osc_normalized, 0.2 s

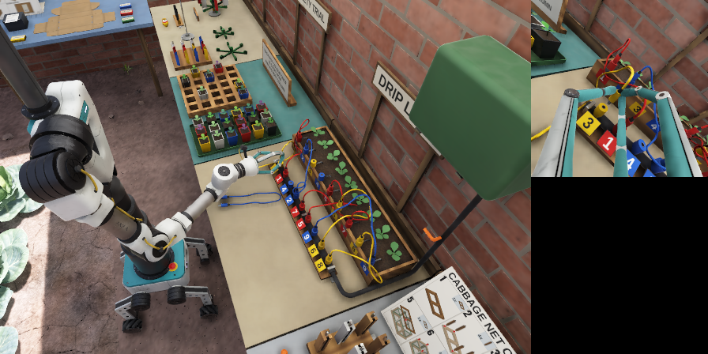R 658 152 112, 88 42 -21, 45 -88 13, 8, tips 0 -13 199, 5 7 197, -5 8 197. Base. Camera 436 -760 1156, 10 61 -79, 98 -18 -1

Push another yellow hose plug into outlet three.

[-0.004, 0.002, -0.031, 0.000, -0.039, 0.000, 0.93, 0.000, 0.000, 0.000, 0.000, 0.000, 0.000, 0.000, 0.000, 0.000, 0.000, 0.000, 0.000]
